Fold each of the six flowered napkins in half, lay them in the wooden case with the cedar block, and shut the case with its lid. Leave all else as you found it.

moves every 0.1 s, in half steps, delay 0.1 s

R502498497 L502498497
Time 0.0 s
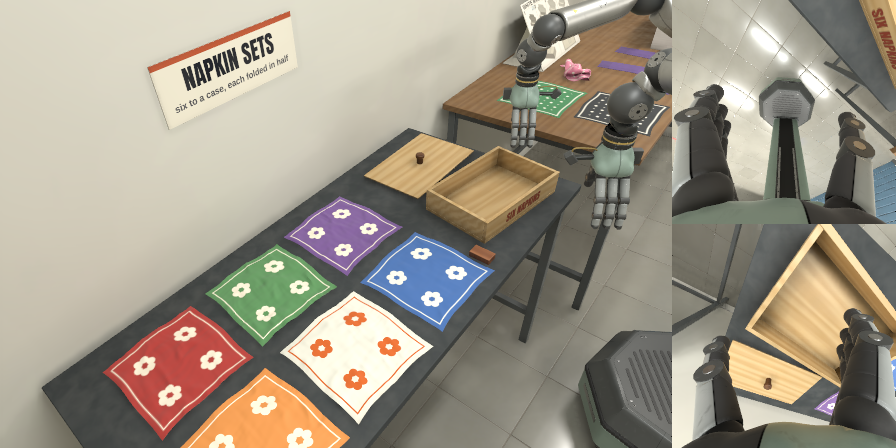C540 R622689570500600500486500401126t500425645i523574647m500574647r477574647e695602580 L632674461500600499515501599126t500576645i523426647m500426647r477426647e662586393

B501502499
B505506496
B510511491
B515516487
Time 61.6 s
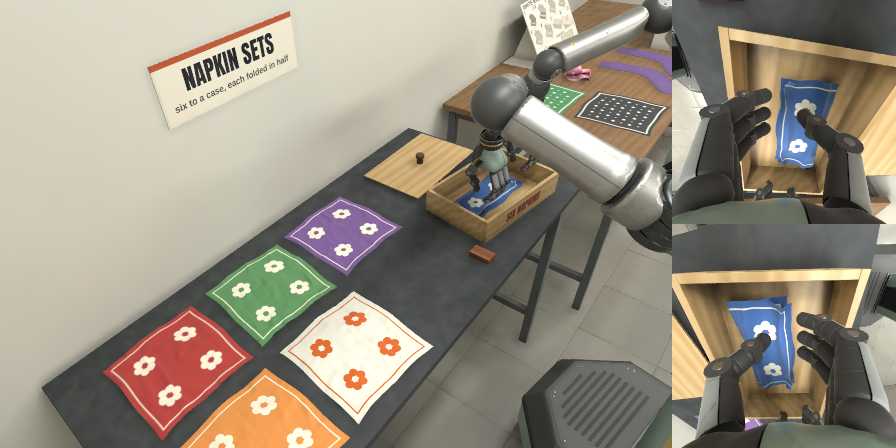C540 R624705557500600500566500425030t500475645i523523647m500523647r477523647e694605556 L589705522500600500433500575030t500524645i523478647m500477647r477477646e568605454

R533444460500506500500 L513444468499506502500
R530456465 L511454471
R523470474500502500500 L508468479498502499500
R512484486 L504484488498502499500
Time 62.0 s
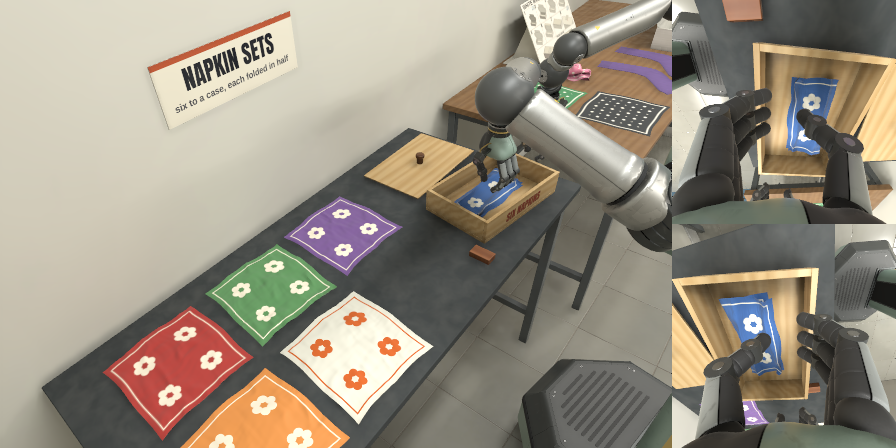C540 R631694549499600500564501423030t500475645i523523647m500523647r477523647e702598555 L591694515499600500436499577030t500524645i523478647m500477647r477477646e568599447

R505494493500502497500
hold
R501498498500500500500
hold
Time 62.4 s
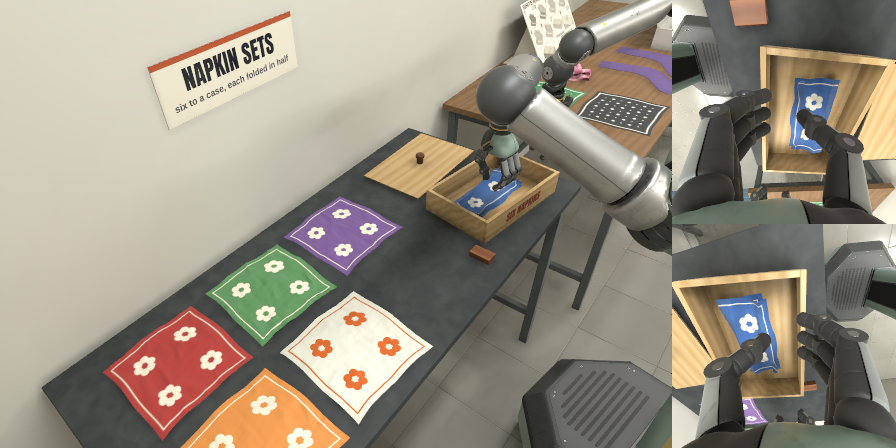C540 R632692547501600500563500422030t500475645i523523647m500523647r477523647e703597555 L591692514500600500437500578030t500524645i523478647m500477647r477477646e568598446

B500504500
B500510501
L500498497 B499517501
B499525502
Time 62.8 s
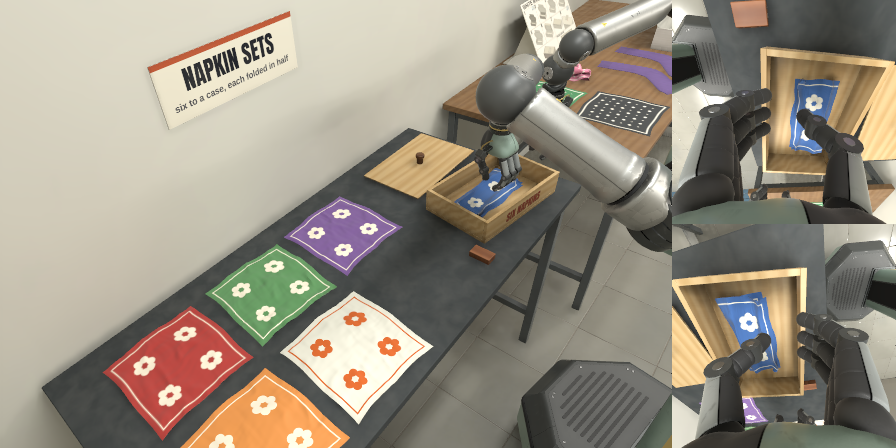C540 R631692546500600500563500422030t500475645i523523647m500523647r477523647e702597554 L590692513500600499437500578030t500524645i523478647m500477647r477477646e567598445

B498532503
B498538503
B498544504
B498549504
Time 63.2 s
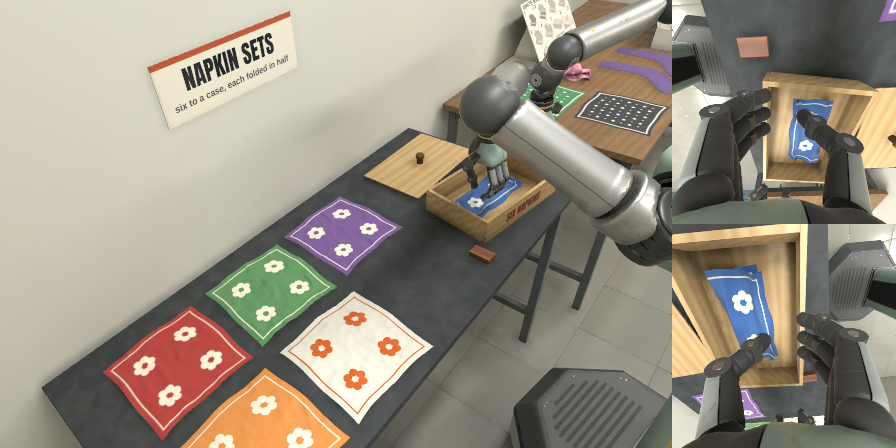C540 R620692537500600500563500423030t500475645i523523647m500523647r477523647e691597545 L579692504500600500436500577030t500524645i523478647m500477647r477477646e557598435

B498554505
B497558505
B497563505
B497565506
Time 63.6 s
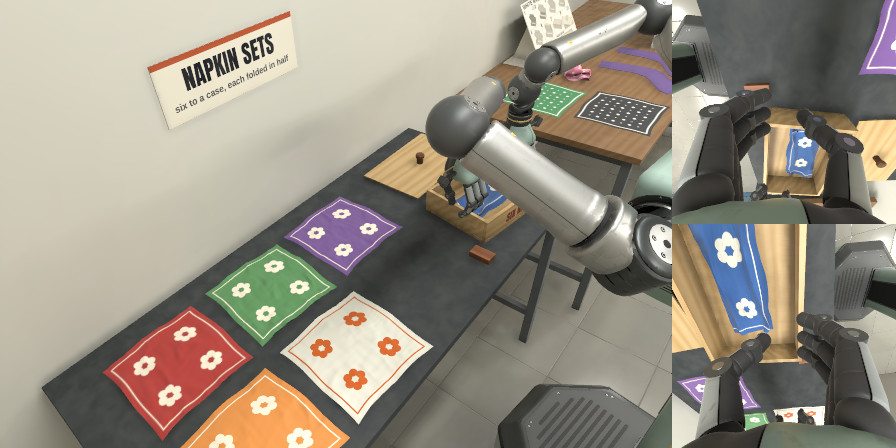C540 R601692521500600500564500424030t500475645i523523647m500523647r477523647e672597530 L561692487500600499435500576030t500524645i523478647m500477647r477477646e539598418

B497569506
B497571506
B497571506
B496572507
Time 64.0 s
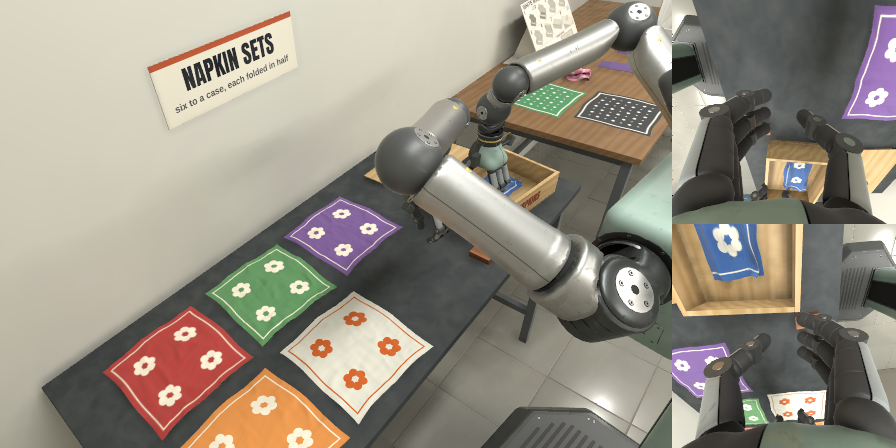C540 R577692499500600500566500425030t500475645i523523647m500523647r477523647e648597510 L538692465500600500434500575030t500524645i523478647m500477647r477477646e517598396

B496572506
B497571506
B497568506
B497566506
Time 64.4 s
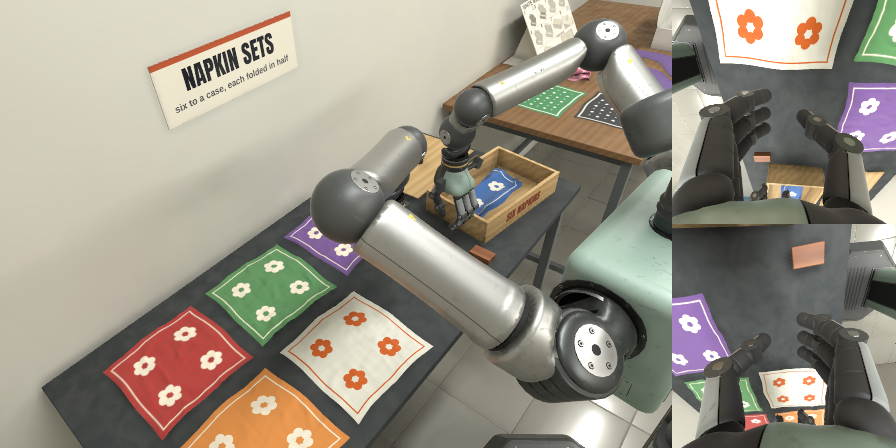C540 R552692476500600500567500426030t500475645i523523647m500523647r477523647e623597488 L513692441500600500433500574030t500524645i523478647m500477647r477477646e495598372

R503500502 B497564505
B497559505
B498554505
B498550504
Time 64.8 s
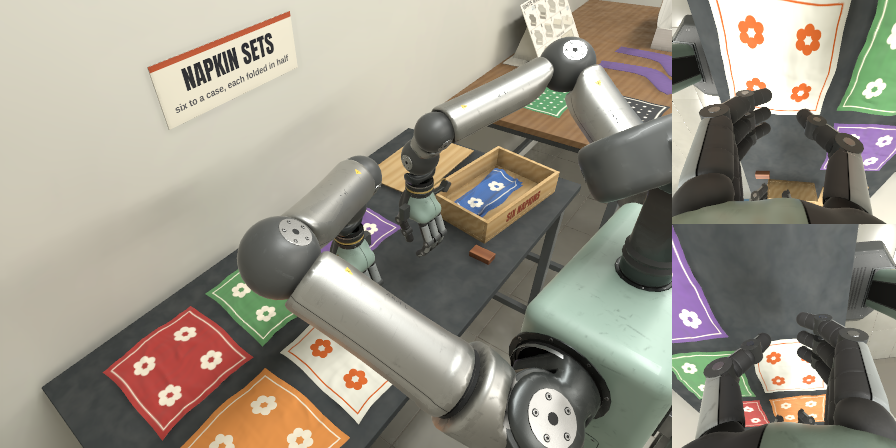C540 R530692455500600500568500427030t500475645i523523647m500523647r477523647e601597468 L492692419500600500431500573030t500524645i523478647m500477647r477477646e475598350

B498545503
B498539504
B499532503
B499525502
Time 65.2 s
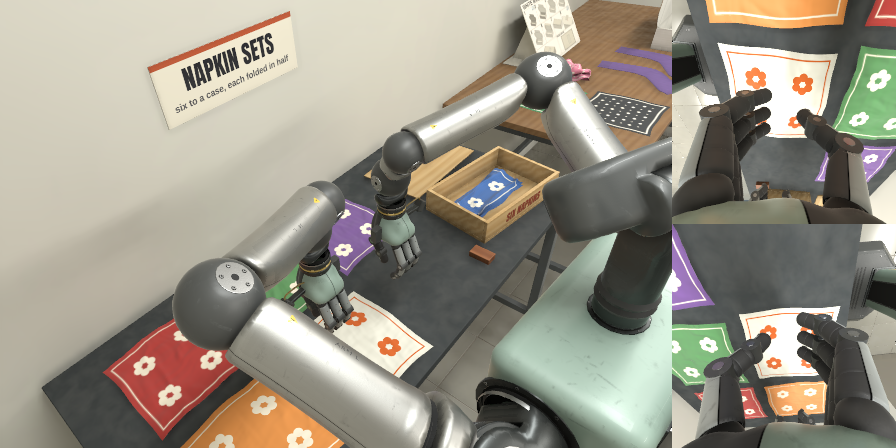C540 R517692442500600500569500428030t500475645i523523647m500523647r477523647e585597454 L479692405500600500431500572030t500524645i523478647m500477647r477477646e461598334

B499519501
B499511501
hold
hold
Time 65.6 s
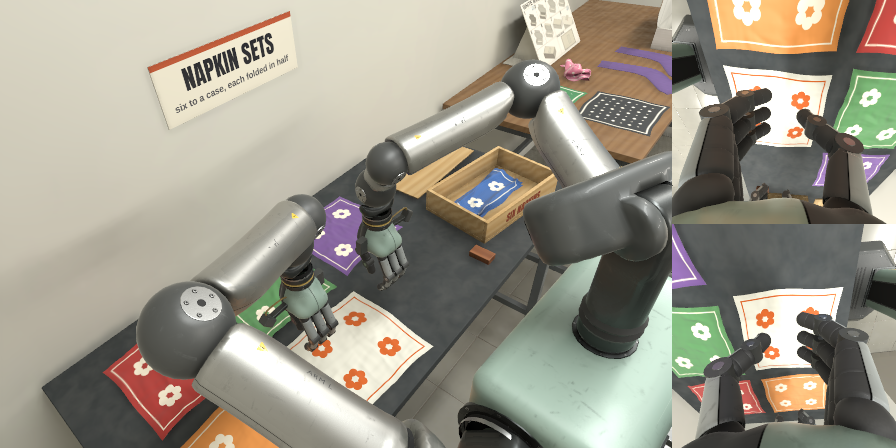C540 R509692434500600500570500428030t500475645i523523647m500523647r477523647e579597448 L471692397500600500430500572030t500524645i523478647m500477647r477477646e455598328

hold
hold
hold
hold
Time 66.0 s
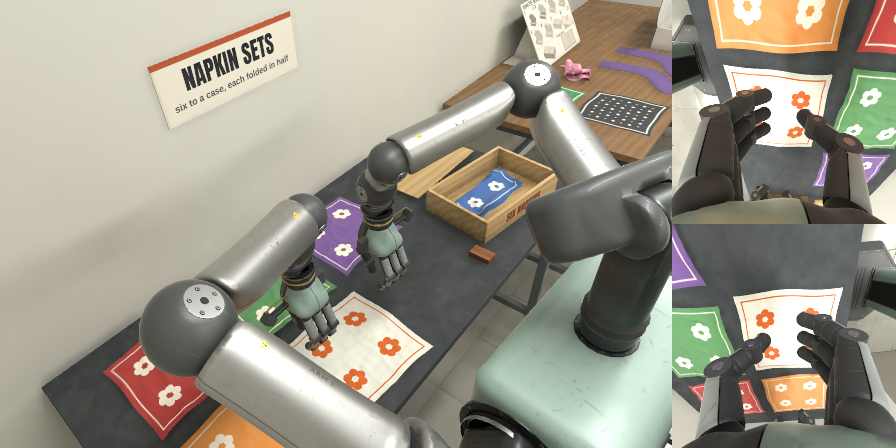C540 R509692434500600500570500428030t500475645i523523647m500523647r477523647e579597448 L472692398500600500430500572030t500524645i523478647m500477647r477477646e455598328

R502510497t500497500i500503500m500503500r500503500 L504510498t500504500i500496500m500497500r500497500
R506522499t500496500i500504500m500504500r500504500 L507524497m500496500r500496500
R507538500 L508540496t500504500i500496500
R507550497 L511550495
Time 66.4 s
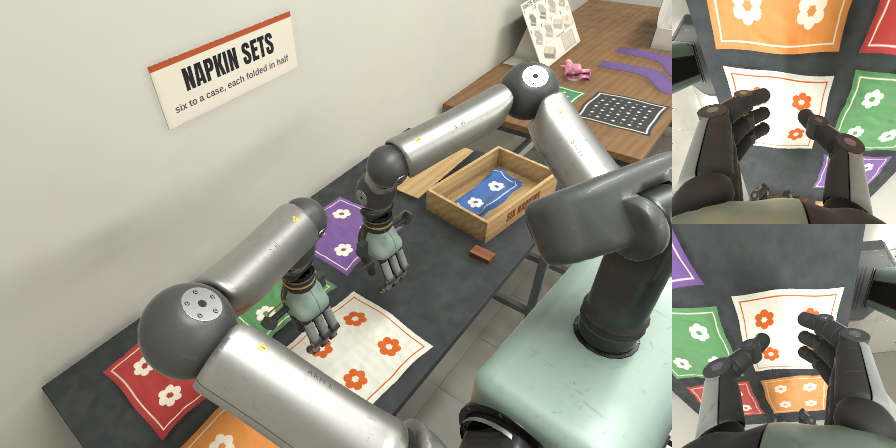C540 R509694434500600500570500428034t500474645i523525647m500525647r477525647e579598449 L472694397500600500430500572034t500526645i523475647m500475647r477475646e454599328

R507558497 L510558492
R507560497 L509558494
R506560499500500500500 L508560496
R504558498 L508560496
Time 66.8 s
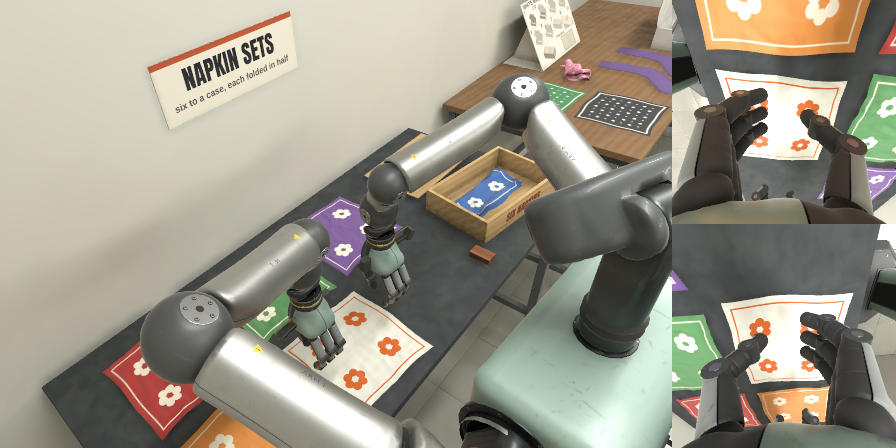C540 R510706434500600500570500428038t500472645i523527647m500527647r477527647e576605451 L474706396500600500430500572038t500529645i523473647m500473647r477473646e452606331

R504558498498498499500e482530505 L507558497500500497500e495532518
R504558498 L504558498e498530520
R501558498 L501558498
R501556498 L501554498
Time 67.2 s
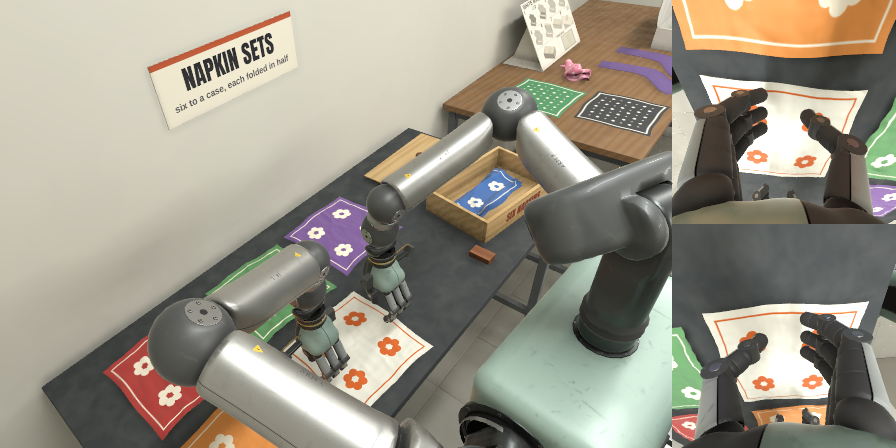C540 R511719433501600499570498429038t500472645i523527647m500527647r477527647e573612453 L475719396501600499430502572038t500529645i523473647m500473647r477473646e450613335

R501542498 L501542498
R501528498 L501528498
R501514498 L501512498
hold
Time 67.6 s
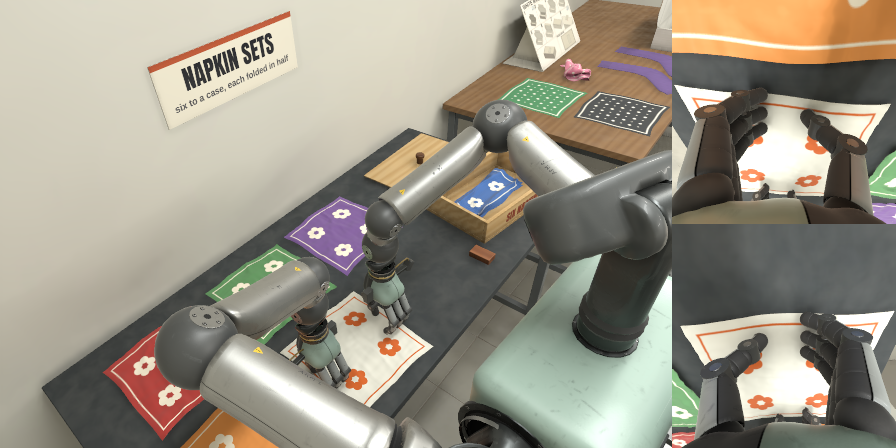C540 R511729433501600499570498429038t500472645i523527647m500527647r477527647e570618454 L475729396501600499430502572038t500529645i523473647m500473647r477473646e449619337

hold
Rt500501500i500498500m500498500r500498500 Lt500498500i500502500m500502500r500501500
Rt500505500i500495500m500495500r500495500 Lt500495500i500505500m500505500r500504500
hold
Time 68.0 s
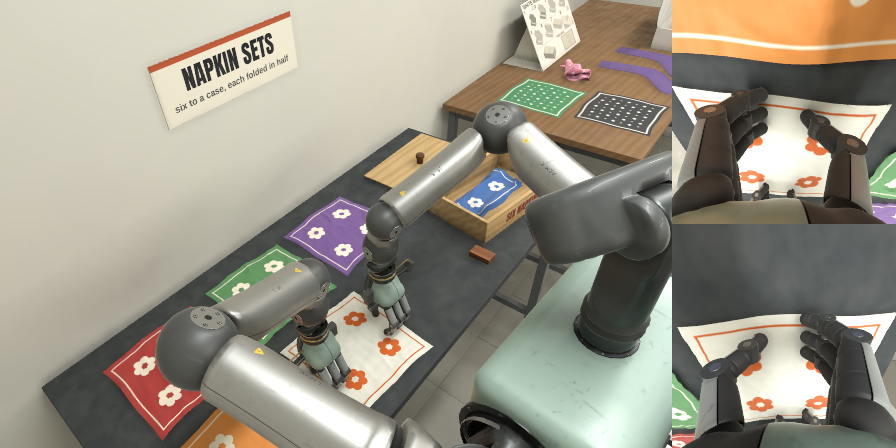C540 R511730433501600499570499429037t500472645i523526647m500526647r477527647e570618454 L475729396501600500430501572037t500528645i523474647m500474647r477473646e449619337

Ri500494500m500495500r500494500 Lt500495500i500505500m500505500r500504500
Rt500505500i500494500m500495500 L502502497t500494500i500505500m500505500r500504500
Rt500505500i500494500m500495500r500498499 Li500505500m500505500r500504500
Rt500505500i500494500m500495500 Lt500499499i500505500m500505500r500504500
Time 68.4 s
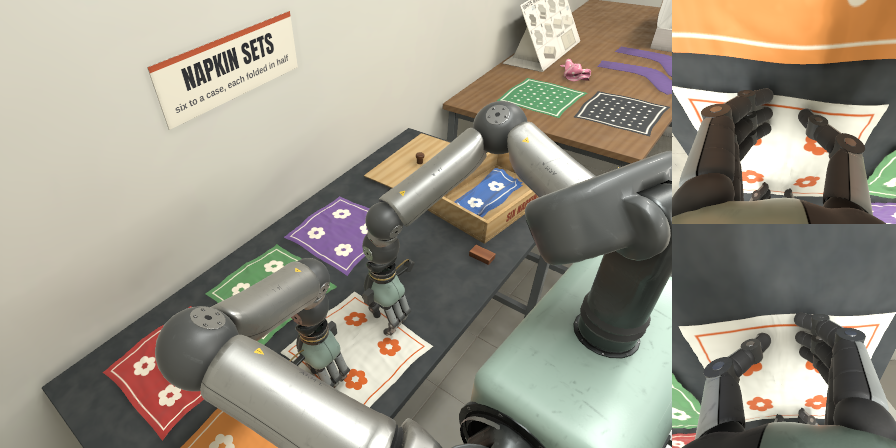C540 R511730433501600499570498429027t500476645i523519647m500520647r477525647e570618454 L474729396501600500430501572028t500526645i523480647m500480647r477478646e449619337

Rt500505500i500494500m500495500 Li500505500m500505500r500504500
Rt500505500i500494500m500495500 Li500505500m500505500r500504500
Rt500506500i500493499m500495500 Li500505500m500505500r500504500
Rt500506500i500493499m500495500 Lt500499500i500505500m500505500r500504500
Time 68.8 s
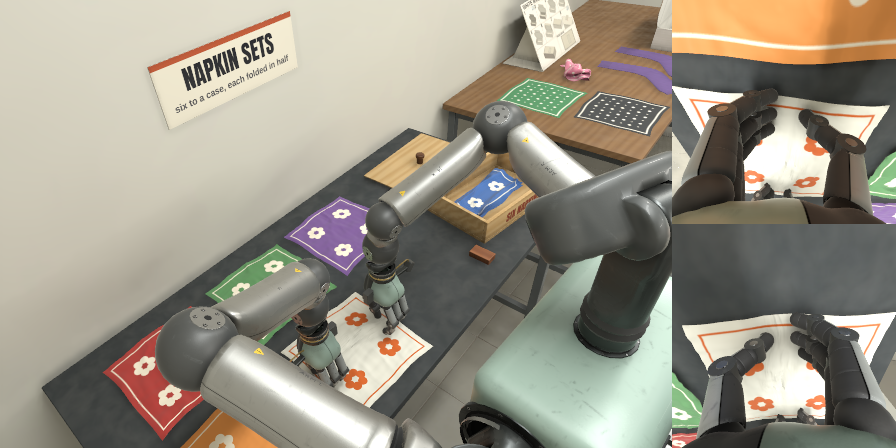C540 R511730433501600499570499429017t500480645i523515648m500514647r477524646e570618454 L475729396501600500430501572024t500527645i523485647m500485647r477483646e449619337

Rt500506500i500498499m500495500 Lt500501500i500506500m500506500r500504500
Rt500506500m500494500 Lr500504500
Rt500501499m500494500 Li500507499m500502499r500504500
R505502496m500494500 Li500506499r500504500
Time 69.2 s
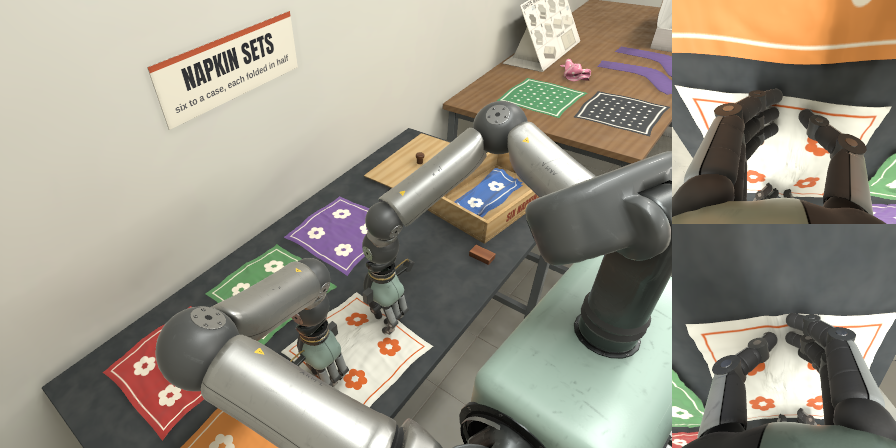C540 R511729434501600500570499429009t500483646i523512646m500509647r477524646e570618454 L475729396501600499430502572022t500527645i523489647m500487648r477487646e449619337

Rm500494500 Li500506500r500504500
Rt500502499m500497499 Li500505500m500501499r500504500
Rt500506498i500498499r500498499 Li500505500r500504500
Rt500510497i500496499m500497498r500496499 Li500504500r500504500
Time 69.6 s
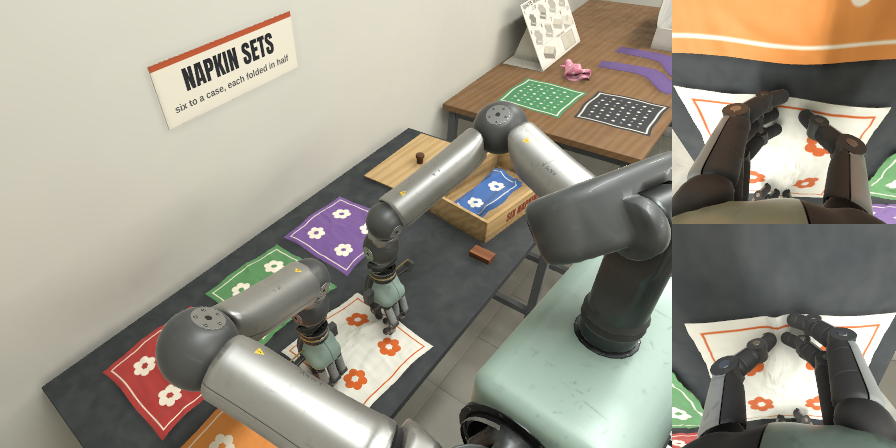C540 R511730433501600499570499429004t500482645i523513646m500504647r477524646e570618454 L475729396501600499430502572022t500526644i523496647m500486647r477492646e449619337

Rt500512496i500495498m500496497r500495499 Lr500505500
Lm500499500r500505500
Rt500508497i500497499m500495498 Lr500505500
Rm500494498r500498500 Lt500497500i500504499m500501500r500501500
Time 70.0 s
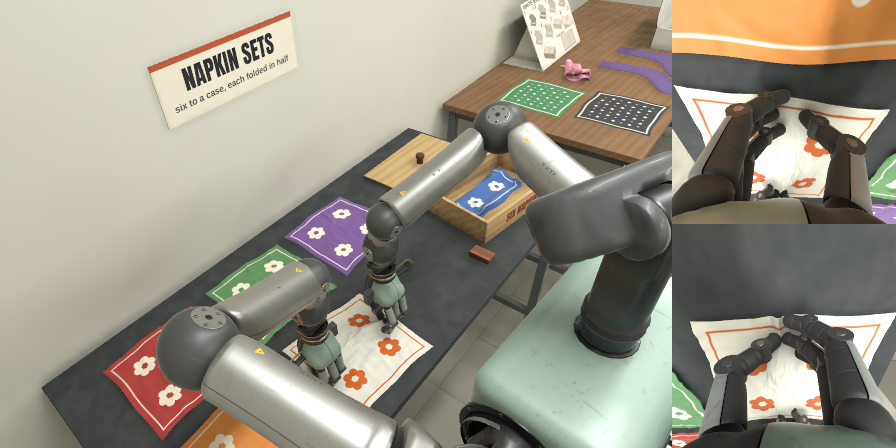C540 R511730433501600499570499429000t500488643i523508645m500505646r477519645e570618454 L475729396501600499430502572022t500527645i523497647m500487646r477497647e449619337

Lt500492498i500506497m500504499r500501498
Rt500507497 L500502500502500501500t500489497i500508496m500506498r500503497
Ri500499500m500493498 Lt500490497
Li500503499m500504499
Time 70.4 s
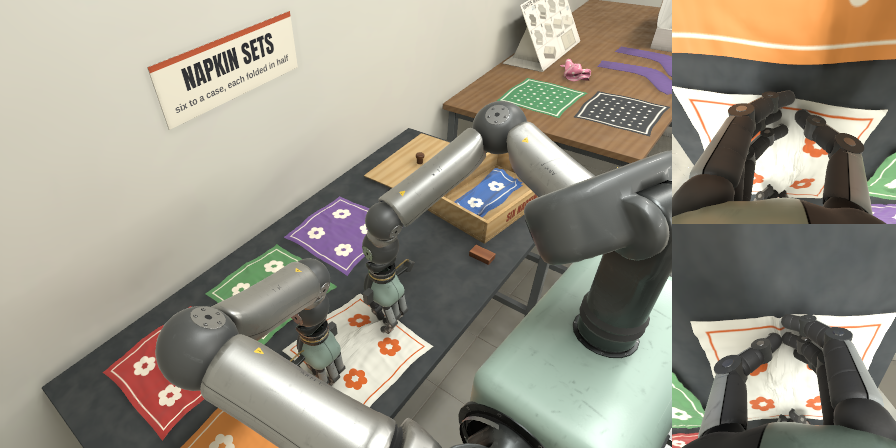C540 R511730433501600499570499429000t500488643i523507644m500505646r477518645e570618454 L475730396501600499430501572014t500522643i523502645m500490645r477500645e449619337

Lt500496499r500502500
Rt500508497 Lt500497500m500502500r500502500
Rr500499500 Lm500502500r500502500
Lt500504503i500495502m500498502r500497502
Lt500502503i500491502m500500502r500493502
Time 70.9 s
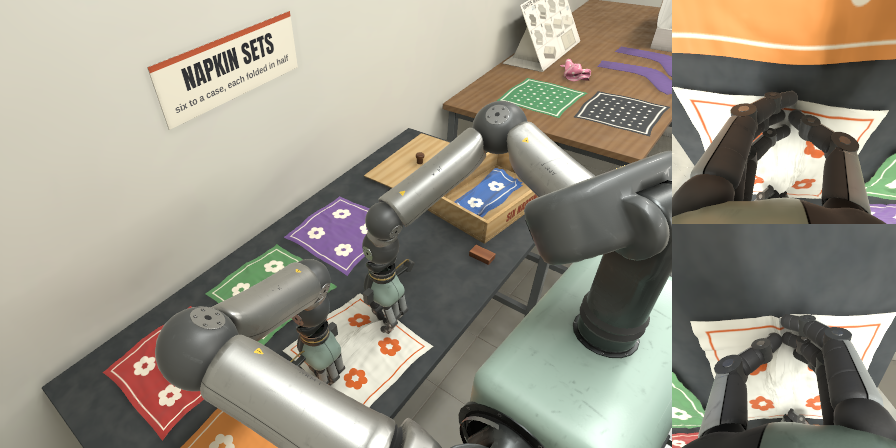C540 R511730433501600499570499429000t500489643i523506644m500505647r477517645e570618454 L475730396501600500430501572002t500514642i523505644m500494645r477503644e449619337

L501498498t500500502i500492502m500501501r500494502
Li500499501m500503501r500500501
Ri500499500 Lt500497501m500503501
R501498498 L501498498t500497501m500504501
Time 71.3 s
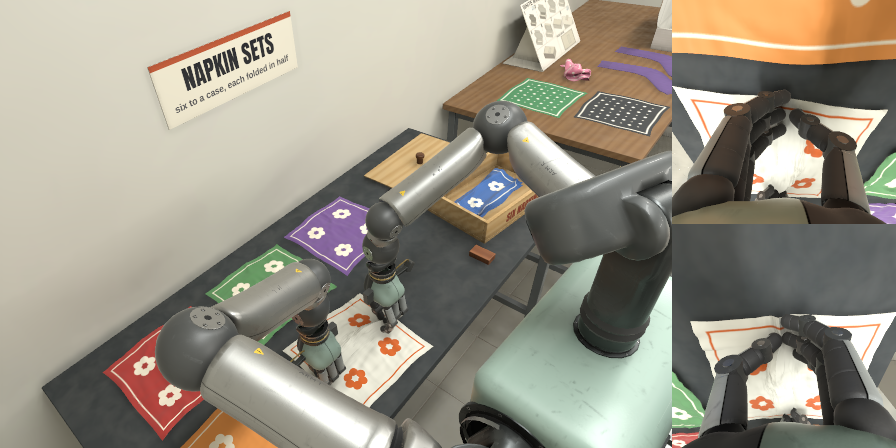C540 R511729433501600499570499429000t500489643i523506644m500505647r477517645e570618454 L475730396501600500430501572003t500515644i523498646m500495646r477497646e449619337

Lt500496500m500505500
Rm500492497 Lt500495500
Lt500495500
Lt500495500
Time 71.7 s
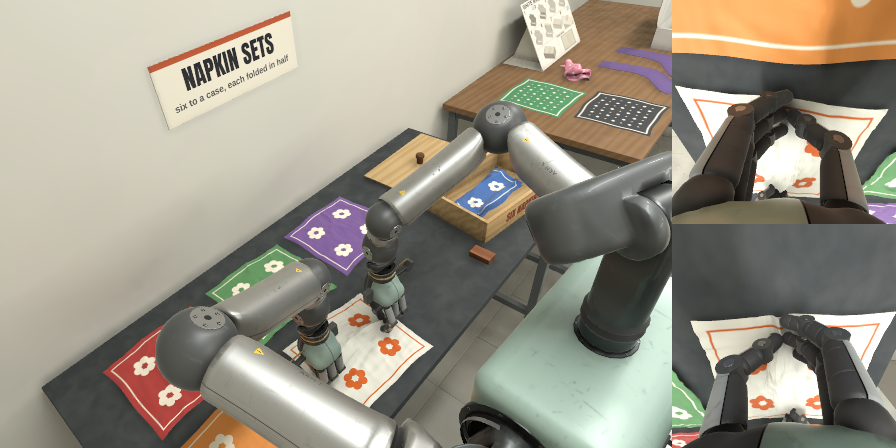C540 R511729433501600499570499429000t500490643i523505644m500505647r477517645e570618454 L475729396501600500430501572000t500512645i523500646m500496648r477500646e449619337

Rm500493497 Lt500498500i500492501m500496499r500493501
Rt500498500i500509502m500503499r500505501 L504500505t500502499i500489500m500491498r500489500
R501498498t500483502i500520503m500520501r500513502 L504496508t500506499i500487500m500487498r500487500
R504494498t500474502i500524502m500525500r500518501 L505492506t500511500i500487500m500487499r500487500
R504492498t500476502i500519501 L503492502t500512500i500487500m500489500r500488500
